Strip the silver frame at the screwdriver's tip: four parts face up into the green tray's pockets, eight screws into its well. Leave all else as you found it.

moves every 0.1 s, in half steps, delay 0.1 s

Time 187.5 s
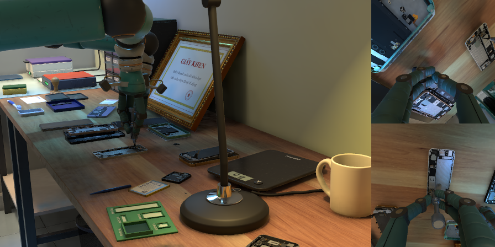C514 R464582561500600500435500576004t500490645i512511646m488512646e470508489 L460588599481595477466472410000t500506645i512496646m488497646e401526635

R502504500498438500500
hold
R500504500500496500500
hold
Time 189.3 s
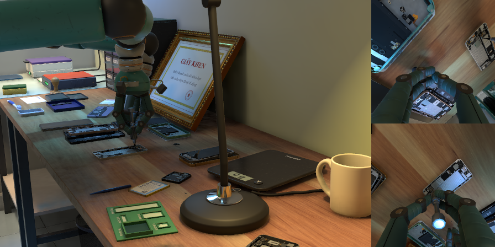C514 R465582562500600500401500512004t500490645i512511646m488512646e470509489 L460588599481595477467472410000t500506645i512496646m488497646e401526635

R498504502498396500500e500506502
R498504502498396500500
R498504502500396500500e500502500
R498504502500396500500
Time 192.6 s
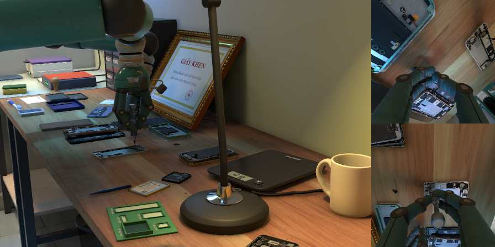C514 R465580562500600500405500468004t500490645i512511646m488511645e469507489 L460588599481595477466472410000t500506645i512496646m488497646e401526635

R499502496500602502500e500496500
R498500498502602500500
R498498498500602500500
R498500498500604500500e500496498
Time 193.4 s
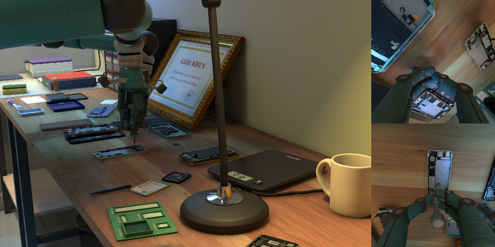C514 R464580561500600499462501593004t500490645i512511646m488511645e469505489 L460588599481595477466472410000t500506645i512496646m488497646e401526635

R498500500502596500500
R498500500500562500500
hold
R500500500500504500500t500517491i500489495m500485493
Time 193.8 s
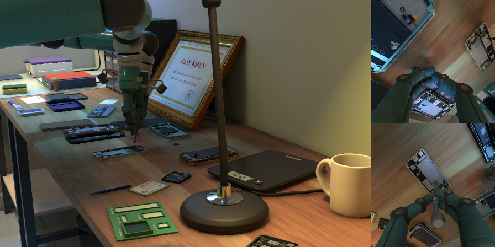C514 R463580561500600500517500599004t500490645i512511646m488511645e469505489 L460588599481595477467472410000t500506645i512496646m488497646e401526635

Rt500513494i500492497m500488495
R500500500
Ri500491497
hold
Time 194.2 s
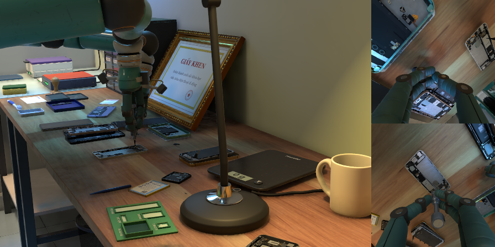C514 R463580561500600500517500598004t500490645i512511646m488512646e469505489 L460588599481595477466472410000t500506645i512496646m488497646e401526635

hold
R498500500
hold
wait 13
R500500502500544500500e499492504
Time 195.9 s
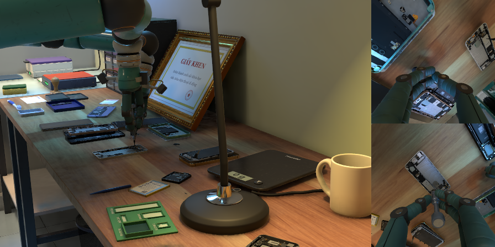C514 R463580561500600500517500598005t500490645i512511646m488512646e469505489 L460588599481595477467472410000t500506645i512496646m488497646e401526635

R498500502500586500500
R498500502502604500500t500515493i500490495m500487494
R498500502502606500500t500517492i500488495m500485494e499494504
R500498502500606500500t500519491i500487494m500484493
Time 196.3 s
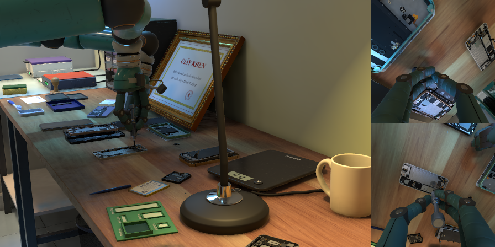C514 R463580562500600500577500564004t500490645i512511646m488512646e469504489 L460588599481595477467472410000t500506645i512496646m488497646e401526635

R501498504500606500500t500520490i500486494m500483492
R501500504502606500500e499494504
R501500504502604500500t500519490
R500500502500606500500
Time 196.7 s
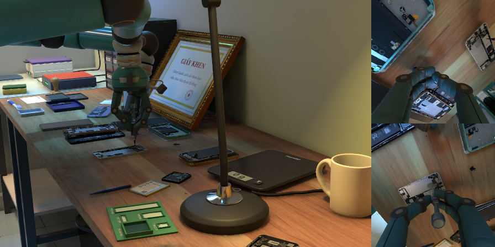C514 R463580562500600500600500502004t500490645i512511646m488512646e469503490 L460588599481595477467472410000t500506645i512496646m488497646e401526635

R502500502500606500500e498492502
R502500502502606500500
R502500502502598500500e498492502
R502504500500562500500
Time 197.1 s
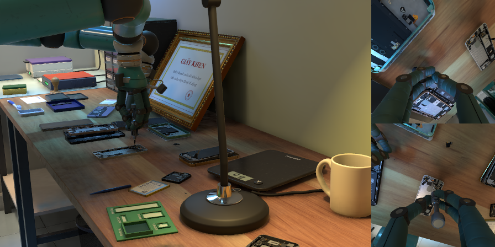C514 R463580563500600500567500426004t500490645i512511646m488512646e468501491 L460588599481595477467472410000t500506645i512496646m488497646e401526635

R502506500
R500510500500504500500t500517492i500488495m500485494
R500510500t500513494i500491496m500488495
R500506500
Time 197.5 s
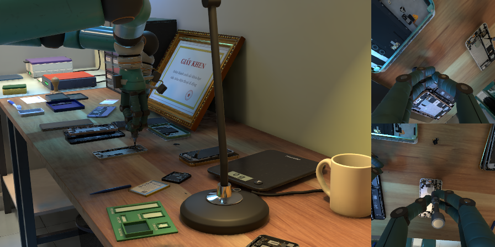C514 R464582563500600500559500419004t500490645i512511646m488512646e469502491 L460588599481595477467472410000t500506645i512496646m488497646e401526635

R500504500
R500504500
R500504500
Rt500515493i500490496m500487494
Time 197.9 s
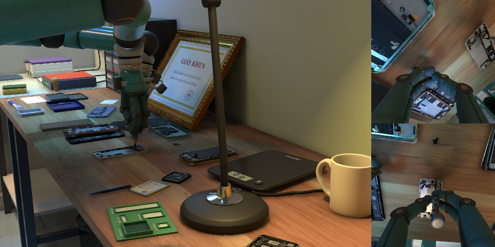C514 R464582563500600500559500419004t500490645i512511646m488512646e469502491 L460588599481595477466472410000t500506645i512496646m488497646e401526635

Rt500517492i500488496m500485494
Rt500518491i500487495m500484493
Rt500519490i500486494m500483493
hold
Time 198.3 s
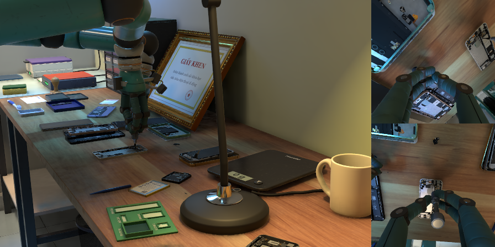C514 R464582563500600500559500419004t500490645i512511646m488512646e469502491 L460588599481595477467472410000t500506645i512496646m488497646e401526635

hold
hold
hold
hold
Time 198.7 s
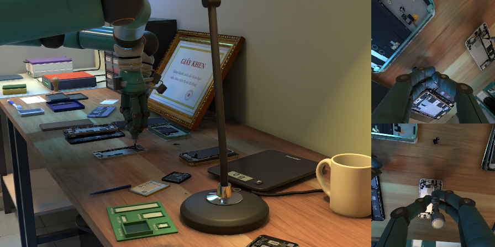C514 R464582563500600500559500419004t500490645i512511646m488512646e469502491 L460588599481595477466472410000t500506645i512496646m488497646e401526635

hold
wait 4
R500498500
R500494500
R500494500t500517491i500488495m500485493
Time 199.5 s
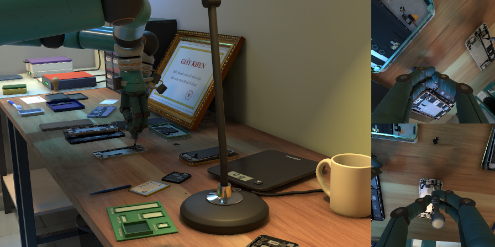C514 R464582563500600500559500419004t500490645i512511646m488512646e469502491 L460588599481595477467472410000t500506645i512496646m488497646e401526635

Rt500513494i500491497m500488495
hold
R500500498i500491496
hold
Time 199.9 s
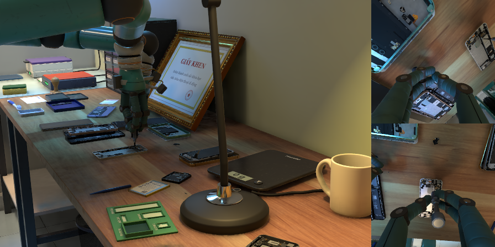C514 R464581563500600500559500419004t500490645i512511646m488512646e469502491 L460588599481595477466472410000t500506645i512496646m488497646e401526635

R500504500
R500504500
R500504500
R500504500
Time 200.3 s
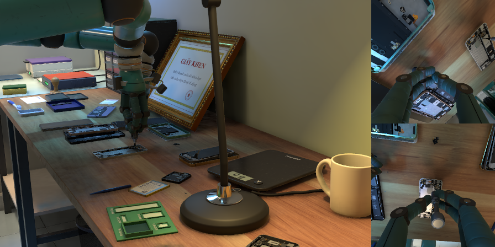C514 R464582563500600500559500419004t500490645i512511646m488512646e469502491 L460588599481595477467472410000t500506645i512496646m488497646e401526635

R500504500
Rt500515493i500490496m500487494
Rt500517491i500488495m500485493
Rt500519490i500487494m500484492
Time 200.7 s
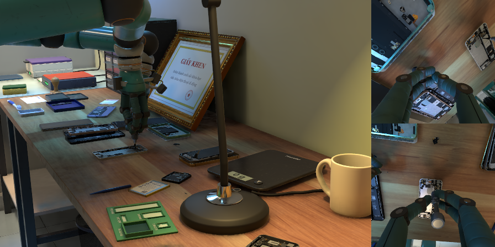C514 R464582563500600500559500419004t500490645i512511646m488512646e469502491 L460588599481595477467472410000t500506645i512496646m488497646e401526635

Ri500486494m500483493
Rt500519490
hold
hold
hold
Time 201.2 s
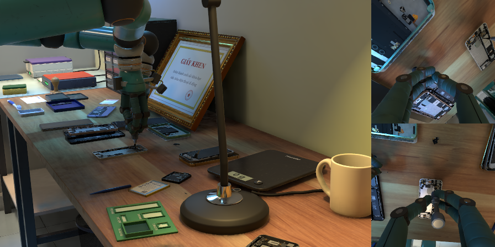C514 R464582563500600500559500419004t500490645i512511646m488512646e469502491 L460588599481595477466472410000t500506645i512496646m488497646e401526635

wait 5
R500500500
R500498500
Rt500517491i500488495m500485493
Rt500513494i500491497m500488495
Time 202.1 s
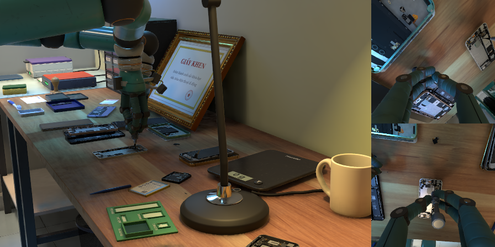C514 R464582563500600500559500419004t500490645i512511646m488512646e469502491 L460588599481595477466472410000t500506645i512496646m488497646e401526635

R500500500
R500502500
R500504500
R500504500
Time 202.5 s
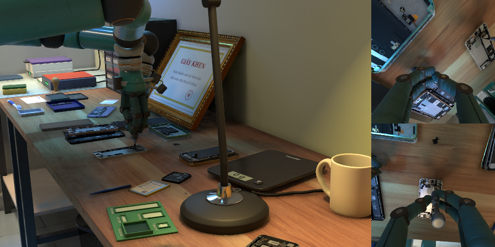C514 R464582563500600500559500419004t500490645i512511646m488512646e469502491 L460588599481595477466472410000t500506645i512496646m488497646e401526635

Rt500515493i500490495m500487494
Rt500517492i500488495m500485494
R500504498t500519490i500487494m500484492
Ri500486494m500483492
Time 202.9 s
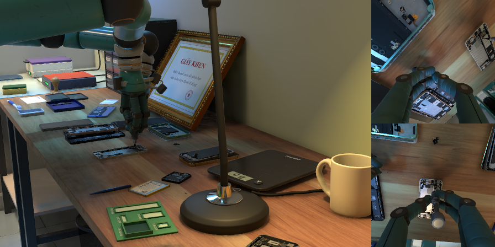C514 R464582563500600500559500419004t500490645i512511646m488512646e469502491 L460588599481595477467472410000t500506645i512496646m488497646e401526635

hold
Rt500519490
hold
hold
hold
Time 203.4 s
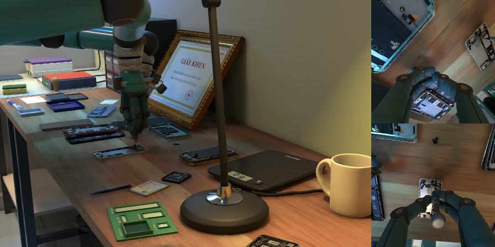C514 R464582563500600500559500419004t500490645i512511646m488511645e469502491 L460588599481595477467472410000t500506645i512496646m488497646e401526635

hold
hold
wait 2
R500500500
R500498500
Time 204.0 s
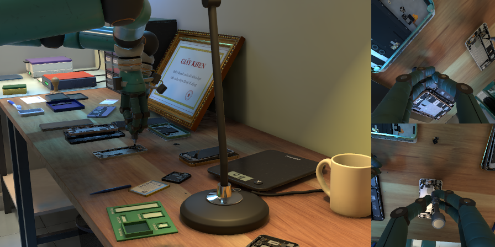C514 R464582563500600500559500419004t500490645i512511646m488511645e469502491 L460588599481595477466472410000t500506645i512496646m488497646e401526635

Rt500517492i500488495m500485494
Rt500513494i500491496m500488495
R500500500
R502502500
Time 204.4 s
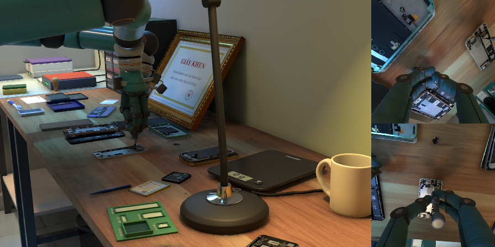C514 R464582563500600500559500419004t500490645i512511646m488512646e469502491 L460588599481595477466472410000t500506645i512496646m488497646e401526635

R502504500
R500504500
Rt500515493i500490496
Rt500517492i500489496m500485494
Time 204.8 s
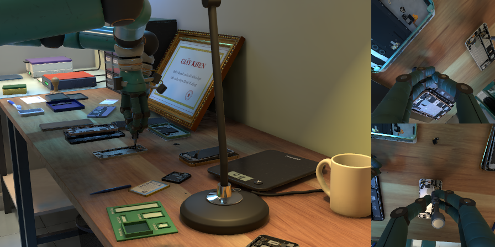C514 R464582563500600500559500419004t500490645i512511646m488512646e469502491 L460588599481595477466472410000t500506645i512496646m488497646e401526635

R500504498t500519491i500487495m500484493
Rt500519490i500486494m500483492
hold
Rt500519490
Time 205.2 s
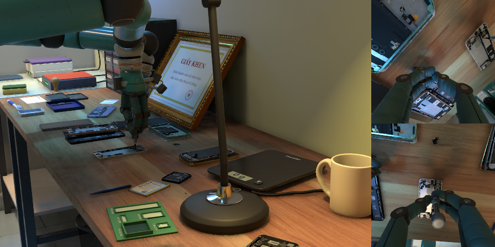C514 R464582563500600500559500419004t500490645i512511646m488512646e469502491 L460588599481595477466472410000t500506645i512496646m488497646e401526635

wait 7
R500504500500496500500
R498504500498470500500e500500500
R498504498498438500500
R498504498498412500500e501504496
R497504496500398500500
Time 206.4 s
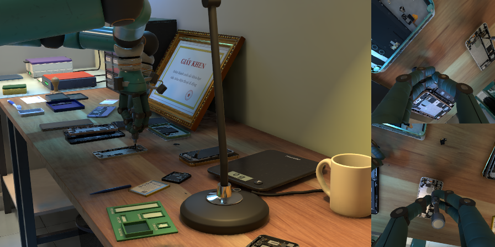C514 R464582563500600500575500434004t500490645i512511646m488512646e469503491 L460588599481595477467472410000t500506645i512496646m488497646e401526635

R497504496500392500500e501506496
R497504496498390500500
R500506498498390500500
R500504498498392500500e501506496
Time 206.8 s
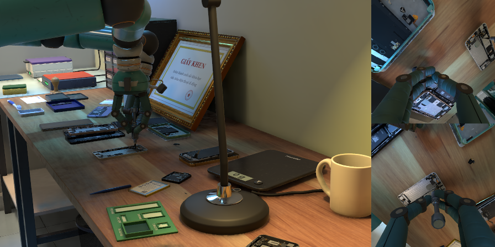C514 R463582562500600500599500515004t500490645i512511646m488512645e469504490 L460588599481595477466472410000t500506645i512496646m488497646e401526635

R499504496498392500500
R499504496498390500500e501506496
R501504496498390502500
R502504498498390502500e501506496
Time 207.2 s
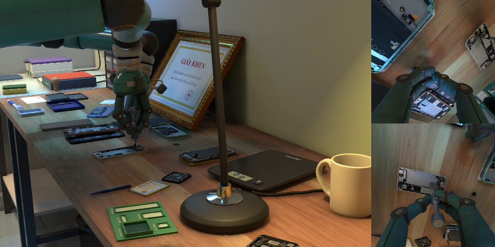C514 R463582562501600500558500581004t500490645i512511646m488512645e469505489 L460588599481595477466472410000t500506645i512496646m488497646e401526635

R504506497500390500500
R502504498500398500500e500502500
R502504498498436500500
R502506500500476500500
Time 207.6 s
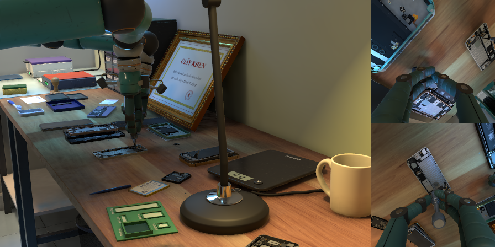C514 R463582561500600500494500600004t500490645i512511646m488512645e469506489 L460588599481595477467472410000t500506645i512496646m488497646e401526635

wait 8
R500504500
hold
hold
R502504500498470500500
